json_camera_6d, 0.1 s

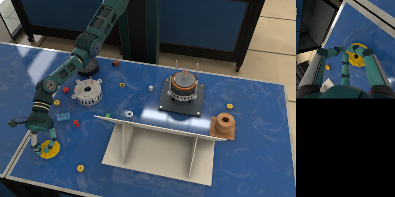R -409 196 1047, -7 95 32, 13 -31 94, 11, tips 0 -14 152, 12 7 152, -12 7 152. Base. Camera 981, -1 -63 -78
{"arm": {"position": [-0.409, 0.196, 1.047], "rotation": [-0.990, -0.103, 0.099, 0.127, -0.309, 0.943], "gripper": 0.011, "thumb": [0.000, -0.014, 0.152], "index": [0.012, 0.007, 0.152], "middle": [-0.012, 0.007, 0.152]}, "base": [0.000, 0.000, 0.000]}

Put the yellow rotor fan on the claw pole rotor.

{"arm": {"position": [-0.408, 0.196, 1.048], "rotation": [-0.990, -0.103, 0.099, 0.127, -0.309, 0.943], "gripper": 0.012, "thumb": [0.000, -0.014, 0.152], "index": [0.013, 0.007, 0.152], "middle": [-0.013, 0.007, 0.152]}, "base": [0.000, 0.000, 0.000]}
